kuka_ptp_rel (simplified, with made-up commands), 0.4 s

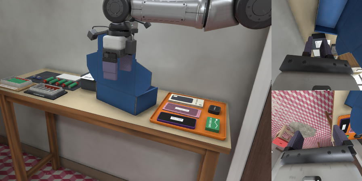R joints 17 30 -99 122 12 -90 8, 96 -70 1055, 0 0 -100, 100 0 0, 89. L joints 56 21 -98 84 59 -69 -35, 456 64 1074, 0 0 -100, -96 29 0, 26. Torso joints 726. Base. Camera -431 -326 1228, 87 33 -37, 37 -93 5

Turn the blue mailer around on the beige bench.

R: PTP_REL {A1 0.08, A2 0.03, A3 0.08, A4 0.38, A5 0.11, A6 -0.34, A7 0.00}
L: PTP_REL {A1 0.16, A2 0.09, A3 0.07, A4 0.23, A5 0.10, A6 -0.18, A7 0.03}
SET_torso({t1 -28.6})
